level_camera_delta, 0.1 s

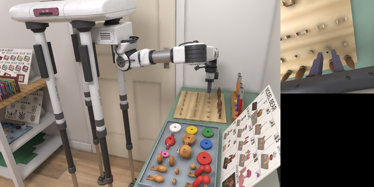R 391 548 1216, 0 100 1, 35 -1 94, 23. Base. Camera 615, -3 41 91, 100 6 0

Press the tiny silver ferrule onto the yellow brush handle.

R501500500500500500510 B500500500
